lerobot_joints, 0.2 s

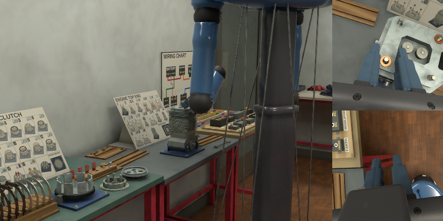R joints 32 -14 143 1 -98 20, 364 -390 1064, 44 -26 -86, -74 -65 -18, 17. L joints -44 -21 135 -48 -108 -107, 338 188 1033, 48 52 -71, 74 -68 0, 25. Torso joints 783. Base. Camera -1507 1096 1349, 90 -39 -17, -40 -92 0
{"right_j1.pos": 31.8, "right_j2.pos": -14.2, "right_j3.pos": 142.8, "right_j4.pos": 0.5, "right_j5.pos": -97.6, "right_j6.pos": 19.9, "right_grip.pos": 19, "left_j1.pos": -43.6, "left_j2.pos": -21.1, "left_j3.pos": 135.2, "left_j4.pos": -47.9, "left_j5.pos": -107.6, "left_j6.pos": -106.9, "left_grip.pos": 26, "t1.pos": 783.0, "forward.pos": 0.0, "left.pos": 0.0, "turn_left.pos": 0.0}

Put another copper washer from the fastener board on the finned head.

{"right_j1.pos": 31.8, "right_j2.pos": -14.2, "right_j3.pos": 142.8, "right_j4.pos": 0.5, "right_j5.pos": -97.6, "right_j6.pos": 19.9, "right_grip.pos": 19, "left_j1.pos": -43.5, "left_j2.pos": -20.8, "left_j3.pos": 136.0, "left_j4.pos": -47.9, "left_j5.pos": -108.3, "left_j6.pos": -107.3, "left_grip.pos": 26, "t1.pos": 783.0, "forward.pos": -0.1, "left.pos": 0.0, "turn_left.pos": 0.0}
